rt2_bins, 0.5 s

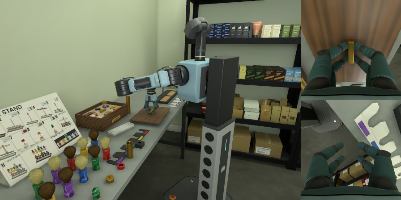R 320 -219 71, 0 0 -100, 97 -25 0, 30, tips 18 -23 131, 19 23 131, -19 23 131, -19 -23 131. L 352 125 42, -1 -1 -100, -90 -44 1, 7, tips 19 12 130, 19 -12 130, -19 -11 130, -19 12 131. Base. Camera -615 1063 553, 69 -66 -30, -70 -72 -1

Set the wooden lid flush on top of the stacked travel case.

0 128 128 128 128 128 128 186 128 128 128 128 128 128 128 128 128 128 128 128 148 158 208 128 128 127 255 128 128 128 128 128 128 128 128 128 128 128 128 128 128 128
